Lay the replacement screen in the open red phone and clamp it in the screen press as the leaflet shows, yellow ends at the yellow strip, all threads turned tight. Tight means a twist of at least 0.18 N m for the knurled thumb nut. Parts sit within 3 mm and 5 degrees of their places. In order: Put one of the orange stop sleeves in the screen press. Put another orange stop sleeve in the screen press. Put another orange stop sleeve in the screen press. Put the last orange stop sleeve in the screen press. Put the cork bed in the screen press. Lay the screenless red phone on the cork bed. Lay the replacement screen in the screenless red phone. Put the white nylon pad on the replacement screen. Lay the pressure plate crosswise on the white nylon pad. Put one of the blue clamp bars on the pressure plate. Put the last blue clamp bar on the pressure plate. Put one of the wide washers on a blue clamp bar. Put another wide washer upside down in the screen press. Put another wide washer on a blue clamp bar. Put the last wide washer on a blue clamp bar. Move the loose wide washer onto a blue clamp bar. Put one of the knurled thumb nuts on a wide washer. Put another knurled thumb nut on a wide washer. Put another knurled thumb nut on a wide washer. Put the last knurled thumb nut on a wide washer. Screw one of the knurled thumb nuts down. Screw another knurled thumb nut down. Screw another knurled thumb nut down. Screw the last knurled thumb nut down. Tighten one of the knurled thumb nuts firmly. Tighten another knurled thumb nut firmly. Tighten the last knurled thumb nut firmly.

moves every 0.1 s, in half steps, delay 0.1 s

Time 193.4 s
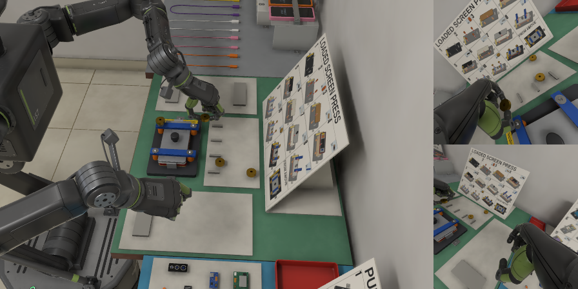C547 R478694395495594534599500514022t516521607i517573608m506543574r490540566l479539560e388662343 L497717482502600500400502505010t518471607i518436608m507455565r490458558l479459552e453667559

L477516503
hold
hold
hold
L499498503
hold
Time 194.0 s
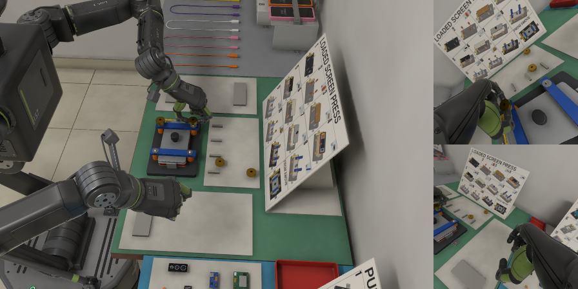C547 R478694395495594534599500514022t516521607i517573608m506543574r490540566l479539560e388662344 L491720483501600500400501505010t518471607i518436608m507455565r490458558l479459552e452668560

L500500504
hold
L499502503
L499502503
L498502501
L496502502
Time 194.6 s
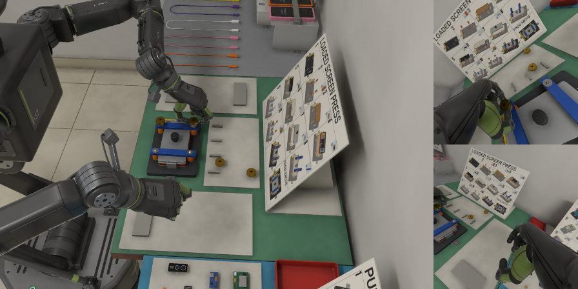C547 R478694395495594534599500514022t516521607i517573608m506543574r490540566l479539560e388662343 L491721483501600500400501505010t518471607i518436608m507455565r490458558l479459552e452669561

L496504502
L499504503
L499502503
hold
hold
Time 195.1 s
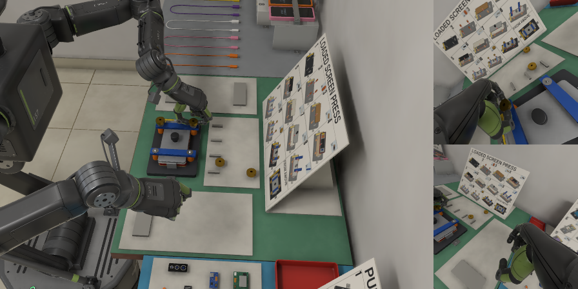C547 R478694395495594534599500514022t516521607i517573608m506543574r490540566l479539560e388662343 L491722483501600500400501505010t518471607i518436608m507455565r490458558l479459552e452669561

Lt499499499i500502499
L498500501t500500501i500501500
Lt500502500i500498500
Lt500505501i500496500
Lt499509500i499491500m500501502r500500502l500501502
Li499492500m500501505r500501504l500500503
Lt499503499i499495500m500501507l500501503
Lm500500506r500500503l500500503
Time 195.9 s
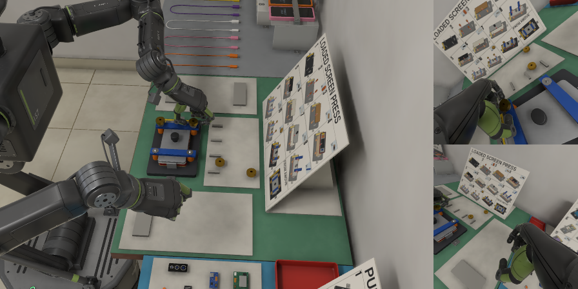C547 R478694395495594534599500514022t516521607i517573608m506543574r490540566l479539560e388662344 L491723483501600500400501505024t517480607i517427608m507456569r490459561l478459555e452670561

Lm500500504r500500503
L499498503l500500502
Lm500500502r500500502l500500502
Lr500500502
L498486501
L498466501r500501501l500501501
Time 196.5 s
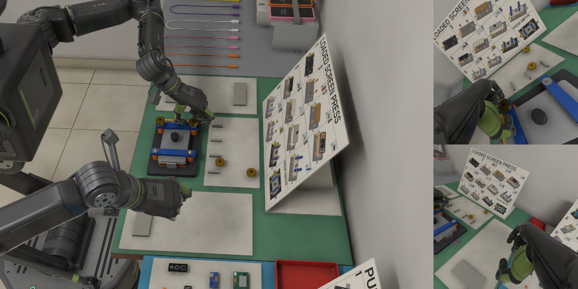C547 R478694395495594534599500514022t516521607i517573608m506543574r490540566l479539560e388662343 L491723483501600500400501505023t517479606i517427608m507456574r490459565l478460558e452670561

L506458490
L521466468l501501501
L539482441e521484434
L555496416
L561504406500500500500
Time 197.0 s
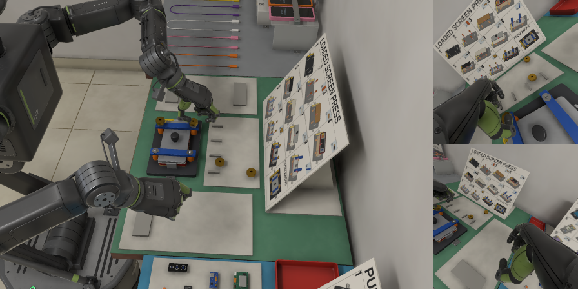C547 R478694395495594533599500514022t516521607i517573608m506543574r490540566l479539560e388662344 L497715473501600500400501505023t517479606i517427608m507456574r490460566l479461560e456665547

L561514406
L549528426
L525548462
L508544489
L500522500
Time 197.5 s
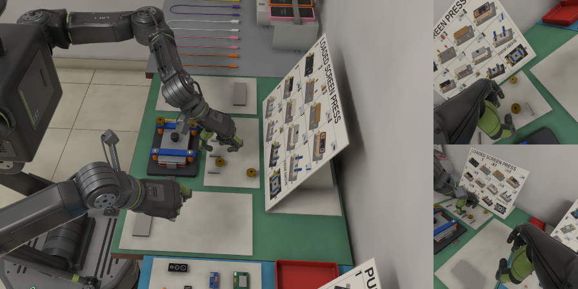C547 R478694394495594534599500514022t516521607i517573608m506543574r490540566l479539560e388662343 L510722454500600501400500505023t517479606i517427608m507456574r490460566l479461560e458670529

hold
hold
hold
L496516502e501504497
L496532502e501514497
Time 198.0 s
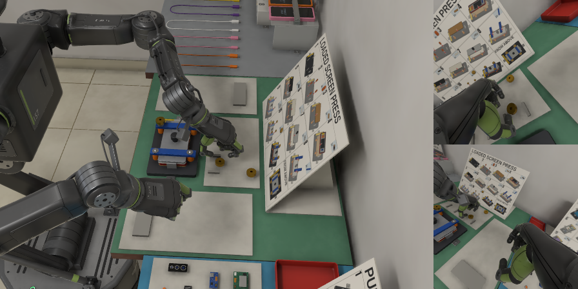C547 R478694395495594534599500514022t516521607i517573608m506543574r490540566l479539560e388662344 L510725454501600500400501505023t517479606i517427608m507456574r490460566l479461560e458672528

L496532502e501514497
L497526504
L498510501
hold
hold
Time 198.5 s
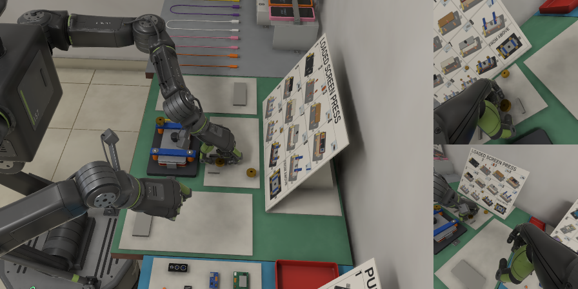C547 R478694395495594534599500514022t516521607i517573608m506543574r490540566l479539560e388662344 L510732454501600500400501505023t517479606i517427608m507456574r490460566l479461560e458675528

L499498503
Lt500495500i500505500
hold
Li501505500
Li501505500
Lt501499500i501505500
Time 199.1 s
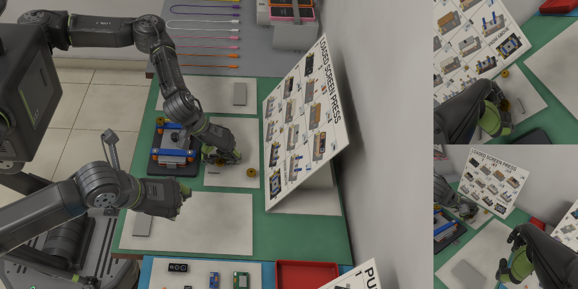C547 R478694395495594534599500514022t516521607i517573608m506543574r490540566l479539560e388662344 L510733454501600500400501505015t517475606i517432608m507456574r490460566l479461560e458675528

Lt501498500i501505500
Lt500497500i500505500
Lt500501500i500501500
Lt500498499i500503498m500500498r500500499l500500499
Lt500497498m500500497r500500497l500500497
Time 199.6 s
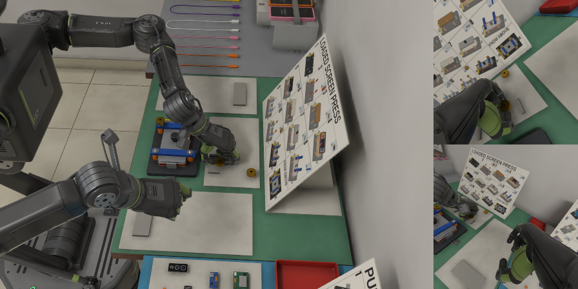C547 R478694395495594534599500514022t516521607i517573608m506543574r490540566l479539560e388662344 L510732454501600500400501505013t517474607i518436609m507456574r490460566l479461560e458675528

Lt501495498i501504498m500500497
Lt500496499i501505499m500500497r500500497l501500497
Li501505498m500500497r500500497l501499498
Lt500498499m500500497l500499498
Lm500500497r500500497l500500498
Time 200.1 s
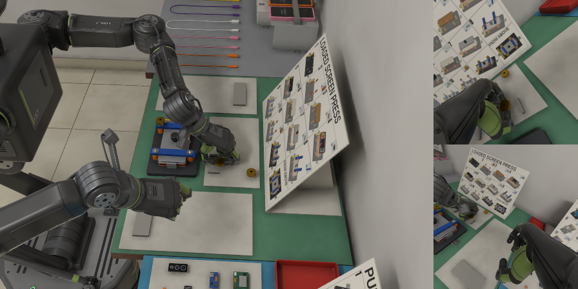C547 R478694395495594534599500514022t516521607i517573608m506543574r490540566l479539560e388662344 L510733454501600500400501505010t517472607i518437608m507456569r490460561l479460555e458675528

L498494501m500500497l500500498
L498470501
L495444503m500499498r499499498l500499499
L478428505
L454426507
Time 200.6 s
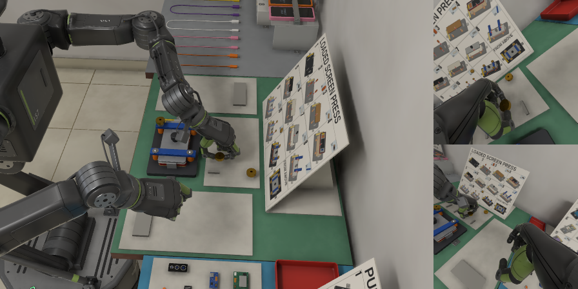C547 R478694395495594534599500514022t516521607i517573608m506543574r490540566l479539560e388662344 L509725454501600500400501505010t518472606i518437608m507456565r490460558l479460553e458673529

L426452510e497466524
L404482511m500500499r500498499l500499499e497478524
L393498512501500502500e498490517
L393502512e498494510
L396498510
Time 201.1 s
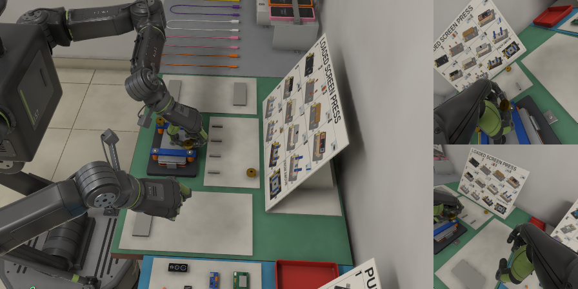C547 R478694395495594534599500514022t516521607i517573608m506543574r490540566l479539560e388662343 L485717456501600500400501505011t518472606i518437608m507455564r490458557l478458552e458665535

L401502510
L425514508
L451522506
L476516502
L492506502
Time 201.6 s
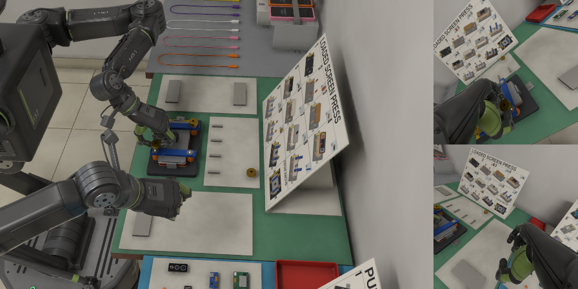C547 R478694395495594534599500514022t516521607i517573608m506543574r490540566l479539560e388662344 L466720458501600500400501505011t518472606i518437608m507455564r490458557l478458552e458666535

hold
hold
hold
L498500501
L499502503
L499504503
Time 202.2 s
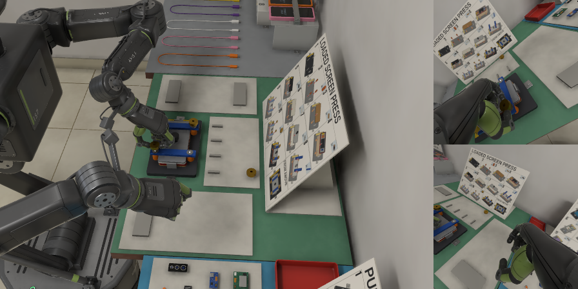C547 R478694395495594534599500514022t516521607i517573608m506543574r490540566l479539560e388662344 L466721458500600500400500505011t518472606i518437608m507455564r490458557l478458552e458667534

L499504503
L498502501
L498502501
L498504501
hold
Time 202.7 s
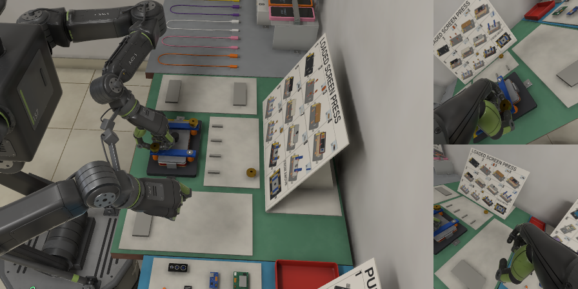C547 R478694395495594534599500514022t516521607i517573608m506543574r490540566l479539560e388662344 L466722458500600500400500505010t518472606i518437608m507455564r490458557l478458552e458668534

L499502503
hold
hold
L499498503
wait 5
L498498501
hold
Lt499498499
R513504516498508501500 Lt499499499i500502499
R534512538492520502500 Lt500501500i500499500
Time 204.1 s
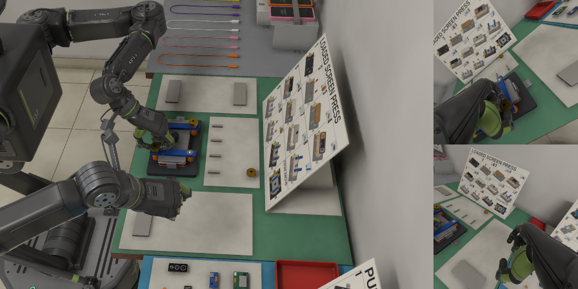C547 R479694395495594534599500513022t516521607i517573608m506543574r490540566l479539560e388662344 L465722458500600500400500505010t517472606i518437608m507455564r490458557l478458552e458668534

R556520558488532504500 Lt500503501i500498500
R571528573487540505500 Lt500505500i500496500
R579532580484544504500 Lt500508501i499491500m500501503r500500502l500501501
R582530581482546505500e620442592 Lt500505500m500501506r500500504
R581530584484548504500e620452613 L497484504t499502500i499496500m500500506r500501504l501502504
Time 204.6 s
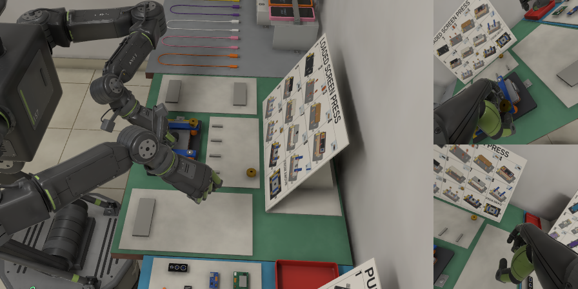C547 R499702414500598521597505475022t516521607i517573608m506543574r490540566l479539560e417648360 L466722458500600500400500505022t517479607i517428608m507456567r490458559l478459553e458668534

R583530583483548502500 L496464502m500500506r500500504l500501503
R582532581481546503500 L499450512r500500502l501502503
R582532581482546505500 L504448529497502499500m499500503r500500502l501501503
R574532574486542503500 L510458553494504501500r500500502
R562534564488536502500 L515472571492506502500m500500501
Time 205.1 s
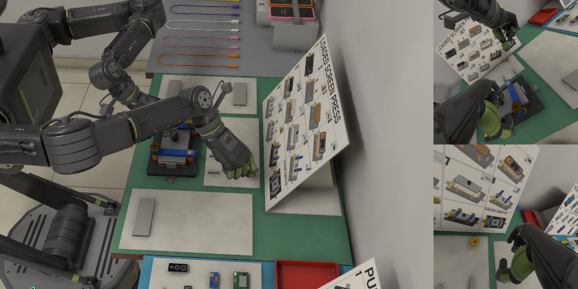C547 R520711433502600508579503439022t516521607i517573608m506543574r490540566l479539560e440646390 L467712463500600499400500506022t516479607i517427608m506456573r490458563l479461557e457664538

R552534554488530502500 L517480579491506500500r500501501l500500501e473502605
R533544537492520502500 L520478592489506501500r500501501l500500501e457504623
R514552517496510500500 L522476604488506502500l500500501
R505538504499504498500 L523476610488508502500r500501501
L524476612488508502500
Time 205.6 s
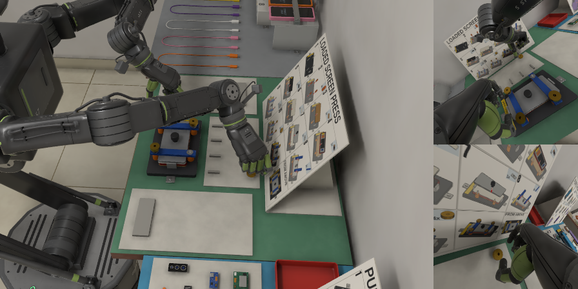C547 R530723444500600500566500425022t516521607i517573608m506543574r490540566l479539560e450659419 L473706488498599488401500512022t516479607i517427608m506456574r490459565l479461559e447665569

L526474611489506501500
L526474611489506501500
L526476611488508504500e403508573
L528476612488508502500
L527474610488508502500
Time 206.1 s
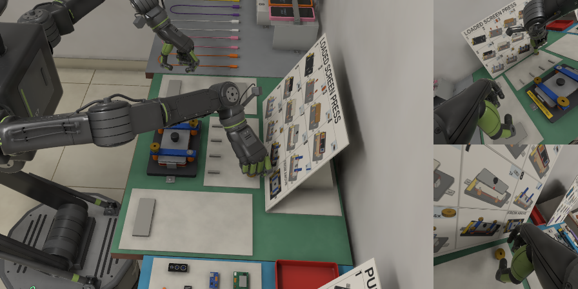C547 R531724444501600500566500424022t516521607i517573608m506543574r490540566l479539560e451660420 L480700519495597477402499519022t516479607i517427608m506456574r490460566l479461559e421670597

L525476607489508501500
L522478592491506500500
L516484573494504501500
L508490541496502500500
L500494513
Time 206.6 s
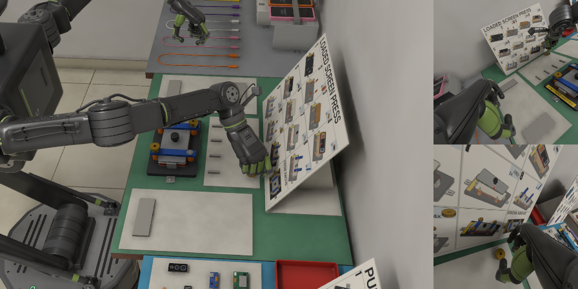C547 R531724444501600500565500424022t516521607i517573608m506543574r490540566l479539560e451661419 L487694545492595468403500524022t516479607i517427608m506456574r490460566l479461559e406672605

hold
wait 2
L499498498
R496498497
R497498495
hold
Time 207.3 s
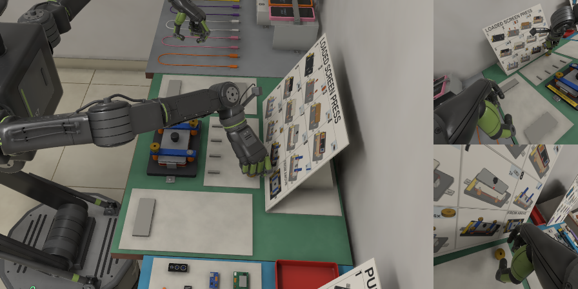C547 R531724444501600500566500424022t516521607i517573608m506543574r490540566l479539560e451660419 L487694545492594468403500524022t516479607i517427608m506456574r490460566l479461559e405672605

hold
hold
R494516501
R492532502e506528499
R494534501
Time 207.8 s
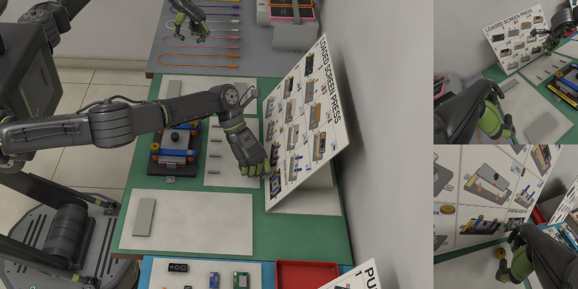C547 R530727444501600500566499424022t516521607i517573608m506543574r490540566l479539560e451663419 L487694545492594468403500524022t516479607i517427608m506456574r490460566l479461559e405672605

R497528499
R497514499
hold
hold
Rt501505500i501495500
hold
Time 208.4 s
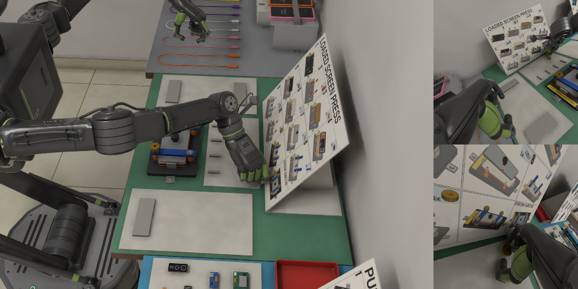C547 R530731444501600500565500424022t516521607i517573608m506543574r490540566l479539560e451665418 L487694545492594468403500524022t516479607i517427608m506456574r490460566l479461559e405672605

Ri500495500
Rt500502500i500495500
Ri500495500
Rt500502500i501495500
Rt500503500i500495500
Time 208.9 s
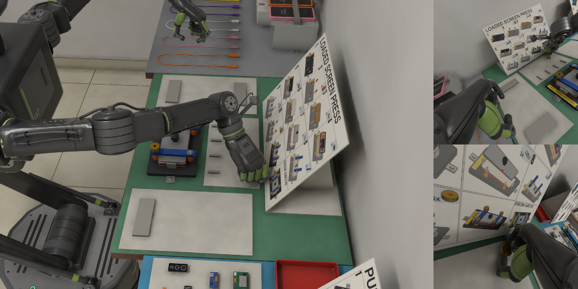C547 R530731444501600500565500424013t517526607i517565608m506543574r490540566l479539560e451665418 L487694545492594468403500524022t516479607i517427608m506456574r490460566l479461559e405672605

Ri500499500
Rt500501499i500498499r500500499l500500499
Rt500503498i501496497m500500497r500500497l500500497
Rl501500497
Rt501504499i501495498m500500497r500500497
Rm500500497r500500497l501501498
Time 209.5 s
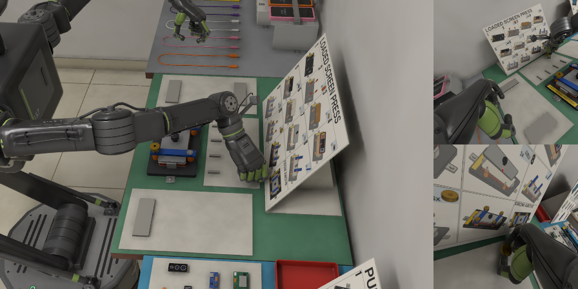C547 R530732444501600500565500424010t517528606i518563608m506543572r490540564l479539557e451665418 L487694545492594468403500524022t516479607i517427608m506456574r490460566l479461559e405672605

Rt500503499m500500497r500500497l500500498
Rm500500497r500500497l500500498
R499480498m500500497r500500497l500500498
R499446498
R480424504500496500500m500501498r500501498l500501498
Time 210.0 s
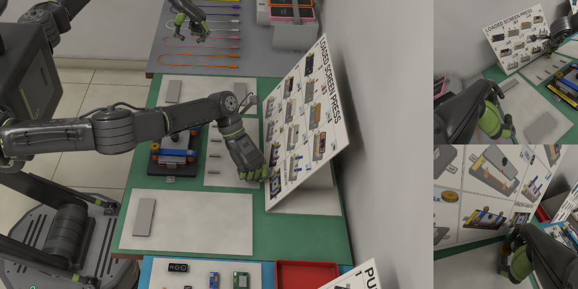C547 R530730444501600500566500424010t518529607i518563608m506543567r490540560l479540554e451665418 L487694545492594468403500524022t516479607i517427608m506456574r490460566l479461559e405672605

R444426514500490500500
R412446522500484500500
R391474529501478502500m500500499r499501499
R381494532501476502500
R379498533501476502500
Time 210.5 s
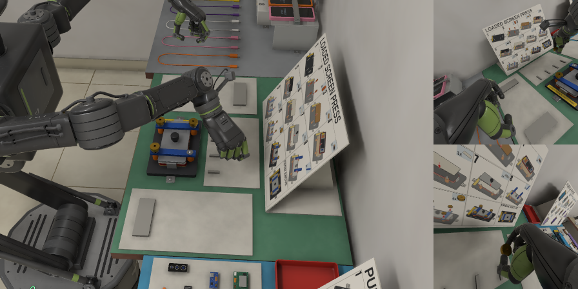C547 R513715449501600500574499433010t518529607i518563608m506544565r490541558l478541552e446649407 L487694545492594468403500524022t516479607i517427608m506456574r490460566l479461559e405672605

R393506530501478502500
R423520521501484502500
R454520511501490502500
R480510504
hold
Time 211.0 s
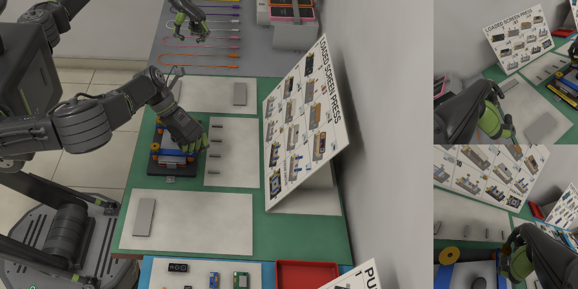C547 R489718456501600501585499447010t518529607i518563608m506544564r490542557l478541552e443644400 L487694545492594468403500524022t516479607i517427608m506456574r490460566l479461559e405672605

hold
hold
R498500496
R498502496
R498502496
R498502496
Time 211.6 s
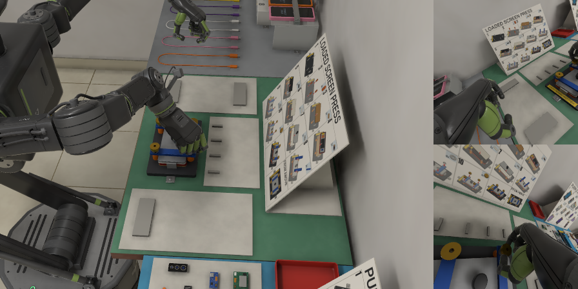C547 R488719456501600501585500447010t518529607i518563608m506544564r490542557l478541552e443645400 L487694545492594468403500524022t516479607i517427608m506456574r490460566l479461559e405672605

R498502496
R497502499
R497502499
R499504498
R498504496
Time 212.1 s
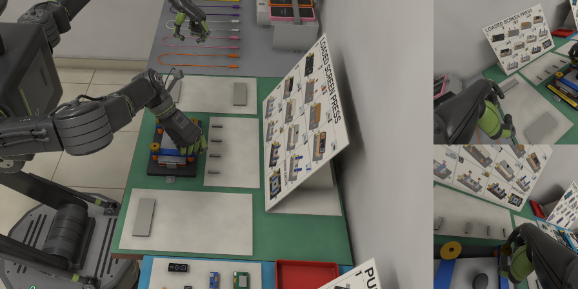C547 R488720456501600501585500447010t518529607i518563608m506544564r490542557l478541552e443645400 L487694545492594468403500524022t516479607i517427608m506456574r490460566l479461559e405672605

R496504497
R497502499
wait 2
Rt500501499i500497499
Rt500499500i500499500
Rt500498500i500502500
Rt500495502i500504500
Rt499491500i499509499m500500502r500500502l500500502
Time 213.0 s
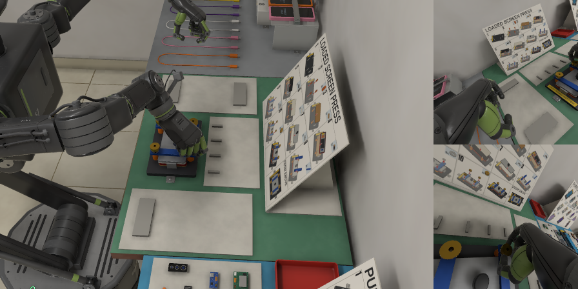C547 R488721456501600501585500447012t517528607i517565608m506544564r490542557l478541552e444646400 L487694545492594468403500524022t516479607i517427608m506456574r490460566l479461559e405672605

Rt499493499i499509499m500499506r501498503
Rt499497499i499505500m500500506r500499506l500499505
Ri500501500m500500506
Ri500499500m500500504r500500504l500500503
Rm500500503l500500502
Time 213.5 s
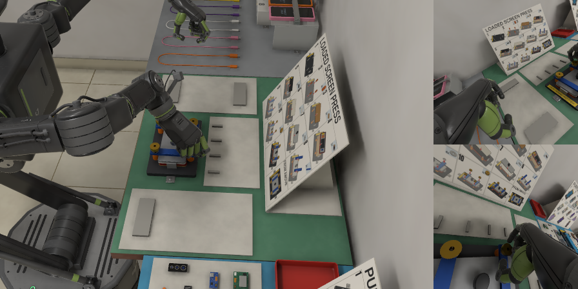C547 R488721456501600501585500447024t516520607i516574608m506544571r490540563l478540557e444646400 L487694545492594468403500524022t516479607i517427608m506456574r490460566l479461559e405672605

Rr500500502
Rm500500501
R499488498
R499470498l501499501
R499456498
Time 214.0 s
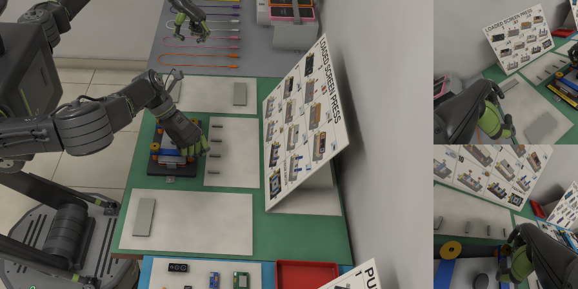C547 R488720456501600501585500447023t516521607i517573608m506543574r490540566l478540559e444645400 L487694545492594468403500524022t516479607i517427608m506456574r490460566l479461559e405672605

R499450498
R497460499
R498480496
hold
hold
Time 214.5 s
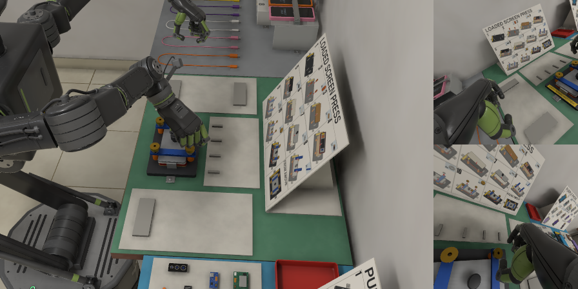C547 R488711456501600501585500447023t516521607i517573608m506543574r490540566l479539560e441641399 L487694545492594468403500524022t516479607i517427608m506456574r490460566l479461559e405672605

hold
R497498499t504502501i500503502m500500501
Rt525515503i499518508m500499515r500499505l500500501
R497498499t544534497i501546505m498529545r499509535l500500514
Rt546552483i505556494m497581544r494551554l493522540
Rt524560470i510547482m499601513r493595531l481564537
